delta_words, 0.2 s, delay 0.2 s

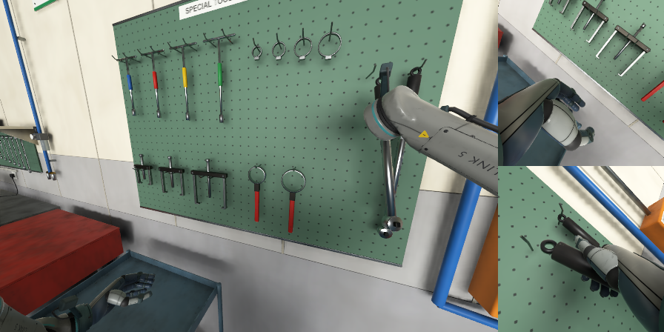R 350 -45 513, -8 -2 100, 100 0 8, 0, tips 66 96 78, 21 45 88, 5 36 81, -11 34 76, -28 42 73. L -311 471 422, 90 25 36, 38 -1 -93, 42, tips 15 -19 122, 21 -76 123, 4 -76 123, -13 -76 119, -28 -78 107. Camera 1553, 0 21 98, 100 0 0

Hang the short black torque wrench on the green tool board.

R up 38 tipnear 6 tipright 3t499500501i500498495m500500495r500500496l500499498 L left 1 near 1 tipaway 0 open 1t500501500i500501500m500500500r500500500l500500500
